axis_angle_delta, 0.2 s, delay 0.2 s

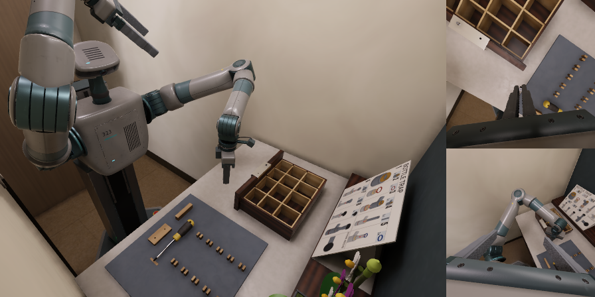R 276 90 677, 18 67 -72, 84 -48 -24, 128. L 540 166 171, 0 -1 -100, 62 -79 1, 8. Base. Camera 914 -410 849, -45 66 -60, 81 58 3

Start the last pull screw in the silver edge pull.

right position: 0.0 0.0 0.0
left position: 4.5 11.5 0.0; rotation: 0.01 0.00 1.00 45.8; gripper: 0.0
base: 0.0 0.0 0.0
